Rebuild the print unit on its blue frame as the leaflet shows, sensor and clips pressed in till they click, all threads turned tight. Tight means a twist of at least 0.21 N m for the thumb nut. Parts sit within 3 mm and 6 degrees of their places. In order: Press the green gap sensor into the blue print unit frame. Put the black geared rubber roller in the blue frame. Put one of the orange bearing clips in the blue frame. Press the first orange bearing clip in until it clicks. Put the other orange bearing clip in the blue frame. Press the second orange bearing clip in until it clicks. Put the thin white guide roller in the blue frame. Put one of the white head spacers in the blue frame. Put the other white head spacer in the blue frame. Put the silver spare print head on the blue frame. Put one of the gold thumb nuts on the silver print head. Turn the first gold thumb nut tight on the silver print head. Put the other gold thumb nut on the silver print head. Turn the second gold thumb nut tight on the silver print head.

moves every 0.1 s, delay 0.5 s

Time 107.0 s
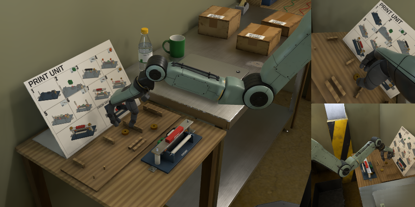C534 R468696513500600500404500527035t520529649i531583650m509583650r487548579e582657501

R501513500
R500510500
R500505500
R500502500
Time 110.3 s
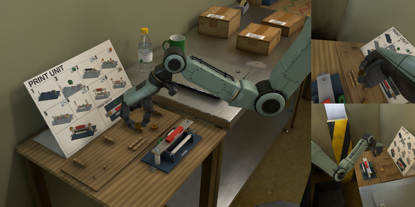C534 R484684494499600500400499492019t519538648i530576650m508575650r487552567e591661497

R507505491
R503503496499499500500
hold
hold
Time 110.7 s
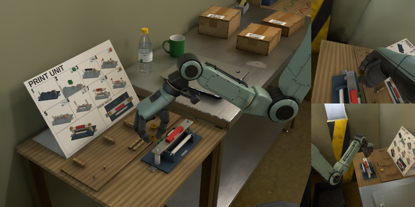C534 R496685478499600501403500474019t519538649i530576650m508575650r487552567e600665494

hold
hold
hold
hold
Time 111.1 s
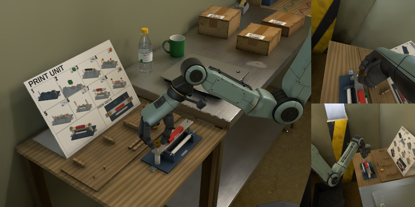C534 R499687474500600500404500471019t519538649i530575650m508575650r487552567e604667493

hold
R501501498501499501500
R502503496501499503500
hold
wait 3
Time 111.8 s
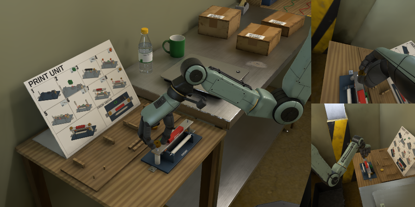C534 R499687474499600500404499471019t519538649i530576650m508575650r487552567e604667493

R499501500
R499502500
R500503500
R500503500
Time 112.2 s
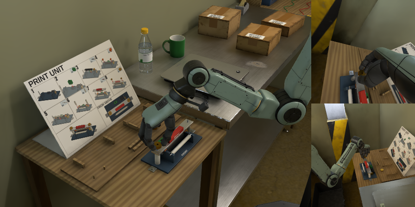C534 R499688473497600500405497470019t519538649i530575650m508575650r487552567e606667493

R500502500
hold
hold
hold
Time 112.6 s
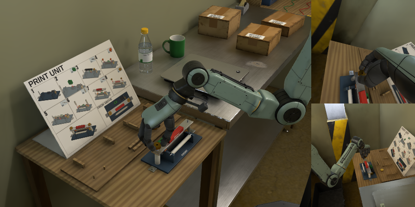C534 R499689473497600500405497470019t519538649i530575650m508575650r487552567e606667493

hold
R500497500
R500494501
R499494501499500499500
R499497501497501498500
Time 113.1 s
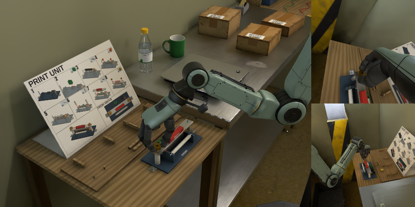C534 R499689473497600500405497470019t519537649i530575650m508575650r487552567e606667493

hold
hold
hold
hold
hold
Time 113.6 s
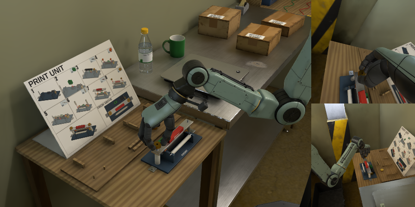C534 R499688473498600500405498470019t519537649i530575650m508575650r487552567e605667493

R500502500501500499500
R500504500502500499500
R500504499
R500503500
R500503500
R500503500
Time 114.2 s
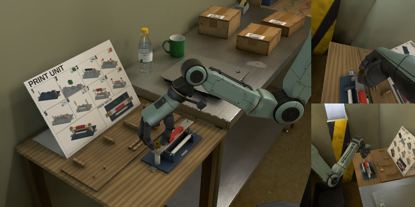C534 R499688474499600498404498471019t519537649i530575650m508575650r487552567e605667493

R500502500
hold
hold
hold
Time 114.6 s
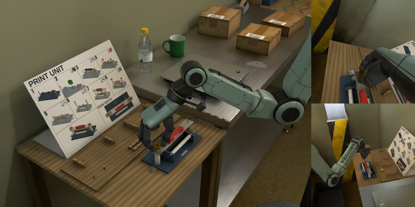C534 R499689473500600500404500471019t519537649i530575650m508575650r487552567e605667493

hold
hold
hold
R500500500
R500501500500501500500
